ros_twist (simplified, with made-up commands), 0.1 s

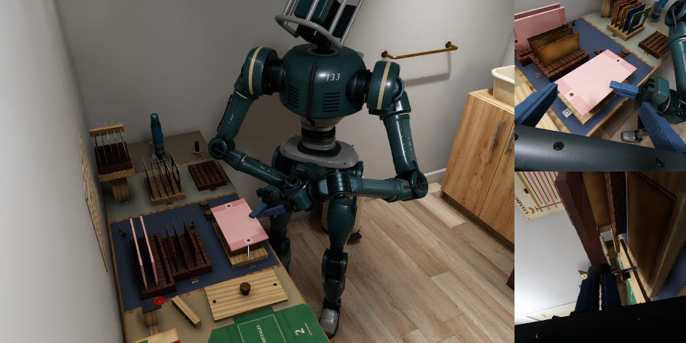R 372 -111 90, 95 -30 -6, -5 4 -100, 5. L 427 2 223, -7 -82 -57, -99 14 -6, 110. Base. Camera 1362 322 980, -77 -32 -55, -38 92 -1

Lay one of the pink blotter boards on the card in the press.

right_twist: {linear: {x: -0.003, y: -0.010, z: -0.029}, angular: {x: 0.08, y: -0.03, z: 0.00}}
right_gripper: {position: 0.000}
left_twist: {linear: {x: 0.000, y: 0.000, z: 0.000}, angular: {x: 0.00, y: 0.00, z: 0.00}}
left_gripper: {position: 0.110}
cmd_vel: {linear: {x: 0.000, y: 0.000}, angular: {z: 0.00}}
